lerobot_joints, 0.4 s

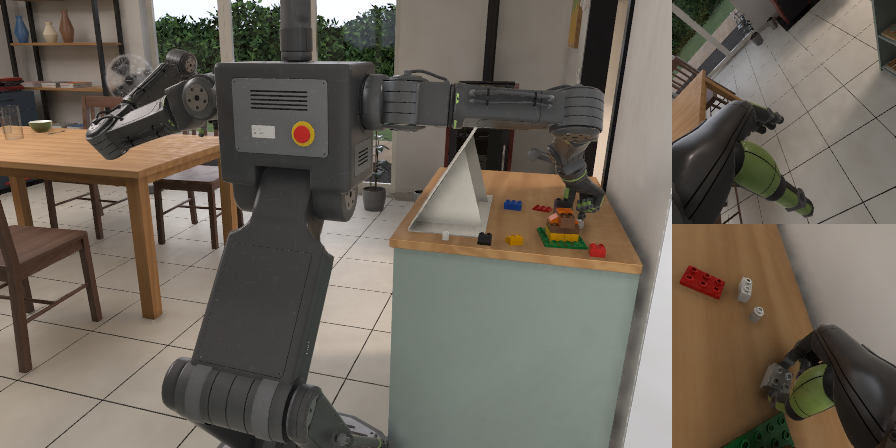R joints 82 81 -105 84 56 -43 62, 470 -582 831, -1 0 -100, 80 -60 -1, 14, tips 15 26 124, 15 67 126, 7 44 67, -10 40 59, -21 40 54. L joints -3 69 34 118 72 -90 16, 388 444 1028, 0 0 -100, -100 0 0, 96, tips 15 12 123, 21 -106 124, 4 -106 125, -13 -107 122, -28 -104 102. Torso joints 401. Base. Camera -1017 -465 1265, 89 33 -31, 35 -94 0
{"right_j1.pos": 81.6, "right_j2.pos": 80.6, "right_j3.pos": -105.2, "right_j4.pos": 84.5, "right_j5.pos": 55.9, "right_j6.pos": -42.9, "right_j7.pos": 61.6, "right_grip.pos": 15, "right_thumb_x.pos": 15.2, "right_thumb_y.pos": 25.9, "right_thumb_z.pos": 124.4, "right_index_x.pos": 15.2, "right_index_y.pos": 66.5, "right_index_z.pos": 125.6, "right_middle_x.pos": 6.8, "right_middle_y.pos": 43.6, "right_middle_z.pos": 66.9, "right_ring_x.pos": -9.6, "right_ring_y.pos": 40.1, "right_ring_z.pos": 59.4, "right_little_x.pos": -21.2, "right_little_y.pos": 39.9, "right_little_z.pos": 53.8, "left_j1.pos": -3.4, "left_j2.pos": 68.9, "left_j3.pos": 33.8, "left_j4.pos": 118.4, "left_j5.pos": 72.0, "left_j6.pos": -90.3, "left_j7.pos": 15.5, "left_grip.pos": 100, "left_thumb_x.pos": 15.1, "left_thumb_y.pos": 12.0, "left_thumb_z.pos": 123.1, "left_index_x.pos": 21.1, "left_index_y.pos": -105.6, "left_index_z.pos": 124.2, "left_middle_x.pos": 4.0, "left_middle_y.pos": -106.2, "left_middle_z.pos": 125.3, "left_ring_x.pos": -12.5, "left_ring_y.pos": -106.9, "left_ring_z.pos": 121.5, "left_little_x.pos": -28.1, "left_little_y.pos": -104.4, "left_little_z.pos": 102.2, "t1.pos": 400.9, "forward.pos": 0.0, "left.pos": 0.0, "turn_left.pos": 0.0}

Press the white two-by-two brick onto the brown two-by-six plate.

{"right_j1.pos": 85.9, "right_j2.pos": 84.2, "right_j3.pos": -100.6, "right_j4.pos": 89.7, "right_j5.pos": 55.8, "right_j6.pos": -54.5, "right_j7.pos": 63.8, "right_grip.pos": 0, "right_thumb_x.pos": 17.1, "right_thumb_y.pos": 47.6, "right_thumb_z.pos": 117.7, "right_index_x.pos": 18.7, "right_index_y.pos": 44.9, "right_index_z.pos": 118.2, "right_middle_x.pos": 6.9, "right_middle_y.pos": 44.6, "right_middle_z.pos": 63.2, "right_ring_x.pos": -10.5, "right_ring_y.pos": 41.9, "right_ring_z.pos": 56.0, "right_little_x.pos": -21.3, "right_little_y.pos": 41.1, "right_little_z.pos": 51.3, "left_j1.pos": -3.4, "left_j2.pos": 68.9, "left_j3.pos": 33.8, "left_j4.pos": 118.4, "left_j5.pos": 72.0, "left_j6.pos": -90.3, "left_j7.pos": 15.5, "left_grip.pos": 100, "left_thumb_x.pos": 15.0, "left_thumb_y.pos": 12.0, "left_thumb_z.pos": 123.1, "left_index_x.pos": 21.1, "left_index_y.pos": -105.6, "left_index_z.pos": 124.2, "left_middle_x.pos": 4.0, "left_middle_y.pos": -106.2, "left_middle_z.pos": 125.3, "left_ring_x.pos": -12.6, "left_ring_y.pos": -106.9, "left_ring_z.pos": 121.5, "left_little_x.pos": -28.2, "left_little_y.pos": -104.3, "left_little_z.pos": 102.2, "t1.pos": 400.9, "forward.pos": 0.1, "left.pos": 0.1, "turn_left.pos": 0.0}
